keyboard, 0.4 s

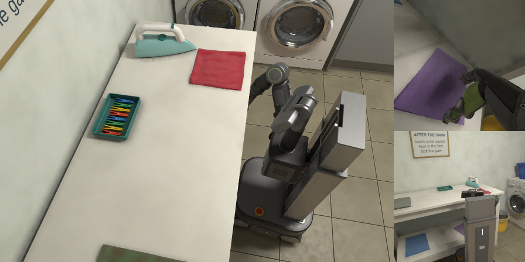R 60 1390 868, 2 100 -2, -99 3 16, 83, tips 16 -2 113, 26 100 110, 7 102 114, -12 46 64, -26 44 58. Camera 1560, -3 84 54, 100 3 0

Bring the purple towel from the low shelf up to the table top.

> a19 f28 s36 k2 q12 j2
